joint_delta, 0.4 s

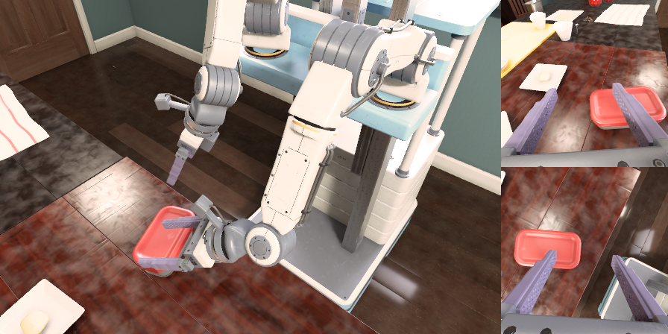R joints -27 36 109 143 -44 124, 692 -93 211, 15 -39 -91, -93 -36 0, 80. L joints 3 63 86 92 59 34, 848 7 184, 33 -84 -42, -93 -37 0, 80. Torso joints 764. Camera 1041 406 766, -55 -47 -69, -64 77 -1

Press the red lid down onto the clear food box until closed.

R496487500511486490500 L506489505491504508500
